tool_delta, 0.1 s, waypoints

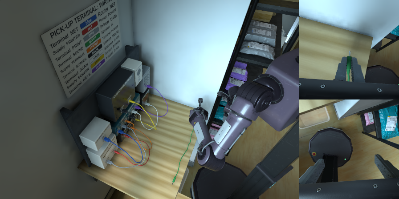R 510 1000 818, 13 99 10, 61 -16 77, 110. L 325 1067 851, 14 81 56, 97 0 -24, 9. Base. Camera 1110, 0 73 69, 100 0 0

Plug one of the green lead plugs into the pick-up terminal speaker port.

R500500500 L526465473514501479491 B500500500
